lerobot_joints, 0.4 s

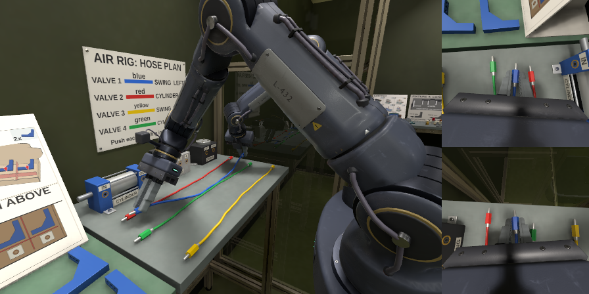R joints -6 43 -3 90 118 -64 123, 539 -311 48, 8 -57 -82, -99 -14 0, 13. L joints -16 49 -4 86 122 -69 126, 550 224 48, 11 57 -82, 98 -17 1, 13. Torso joints 487. Base. Camera 140 531 320, 50 -83 -26, -85 -52 1
{"right_j1.pos": -6.0, "right_j2.pos": 43.1, "right_j3.pos": -3.0, "right_j4.pos": 89.8, "right_j5.pos": 117.7, "right_j6.pos": -64.4, "right_j7.pos": 122.9, "right_grip.pos": 12, "left_j1.pos": -16.0, "left_j2.pos": 48.7, "left_j3.pos": -3.8, "left_j4.pos": 85.6, "left_j5.pos": 122.4, "left_j6.pos": -68.5, "left_j7.pos": 126.0, "left_grip.pos": 12, "t1.pos": 487.3, "forward.pos": 0.0, "left.pos": 0.0, "turn_left.pos": 0.0}

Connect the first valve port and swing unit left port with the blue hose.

{"right_j1.pos": -5.3, "right_j2.pos": 36.8, "right_j3.pos": -0.4, "right_j4.pos": 94.1, "right_j5.pos": 113.0, "right_j6.pos": -58.7, "right_j7.pos": 110.2, "right_grip.pos": 0, "left_j1.pos": -16.5, "left_j2.pos": 43.0, "left_j3.pos": -1.2, "left_j4.pos": 89.9, "left_j5.pos": 117.3, "left_j6.pos": -63.8, "left_j7.pos": 114.7, "left_grip.pos": 0, "t1.pos": 487.3, "forward.pos": 0.0, "left.pos": -0.1, "turn_left.pos": 0.0}
